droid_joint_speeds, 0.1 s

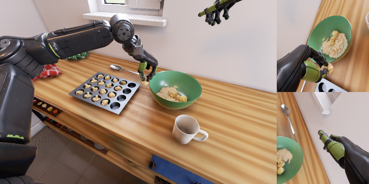R joints 121 18 -88 41 103 -83 -3, 622 -137 334, 0 -1 -100, 87 49 -1, 0, tips 64 96 80, 23 81 105, 5 84 111, -13 78 105, -32 69 91. L joints 108 39 -90 97 97 -67 4, 508 97 149, 3 12 -99, -59 80 8, 6, tips 15 -37 124, 24 -56 125, 7 -59 125, -10 -43 56, -22 -42 51. Torso joints 283. Base. Head 15 42. Camera 104 22 438, 72 19 -67, 26 -97 0

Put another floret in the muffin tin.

[0.00, 0.00, 0.00, -0.01, 0.00, 0.00, 0.00, 1.00, 0.000, 0.000, 0.000, 0.000, 0.000, 0.000, 0.000, 0.000, 0.000, 0.000, 0.000, 0.000, 0.000, 0.000, 0.000, -0.13, 0.77, 0.04, 0.66, -0.05, 0.08, 0.12, 1.00, 0.000, 0.000, 0.000, 0.000, 0.000, 0.000, 0.000, 0.000, 0.000, 0.000, 0.000, 0.000, 0.000, 0.000, 0.000, 0.000, 0.000, 0.000, 0.00, 0.00, 0.00]
